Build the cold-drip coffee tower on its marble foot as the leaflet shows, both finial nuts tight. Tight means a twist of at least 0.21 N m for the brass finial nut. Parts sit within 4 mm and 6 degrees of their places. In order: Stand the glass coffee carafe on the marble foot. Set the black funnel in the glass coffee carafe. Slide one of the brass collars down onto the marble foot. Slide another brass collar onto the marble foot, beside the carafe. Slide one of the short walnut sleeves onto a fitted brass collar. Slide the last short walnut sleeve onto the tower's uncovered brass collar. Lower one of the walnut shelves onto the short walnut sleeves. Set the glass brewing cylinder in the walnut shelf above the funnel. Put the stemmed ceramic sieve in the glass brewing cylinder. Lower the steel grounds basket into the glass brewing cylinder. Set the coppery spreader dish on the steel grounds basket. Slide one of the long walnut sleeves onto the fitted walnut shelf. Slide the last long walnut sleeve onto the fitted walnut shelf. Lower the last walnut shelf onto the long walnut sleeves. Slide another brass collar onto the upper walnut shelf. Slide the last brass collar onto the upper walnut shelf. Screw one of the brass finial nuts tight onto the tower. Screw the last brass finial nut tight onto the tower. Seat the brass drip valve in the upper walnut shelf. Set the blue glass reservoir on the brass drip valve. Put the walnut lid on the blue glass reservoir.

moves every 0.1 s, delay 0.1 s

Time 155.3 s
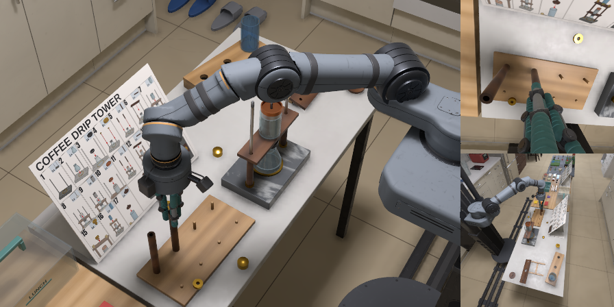C548 R469809476500600500468500595016e523715492

R500479500
R500481500
R501487500
R500494500
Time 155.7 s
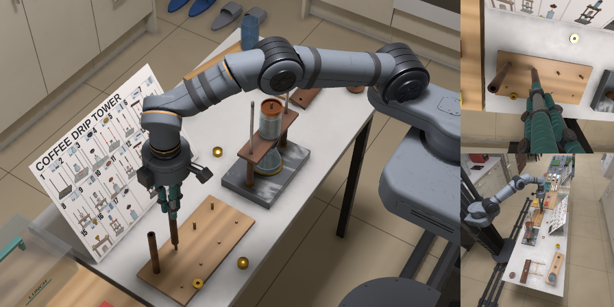C548 R469802476500600500468500595016e524710492

hold
hold
R503495503
R506488508e509493509
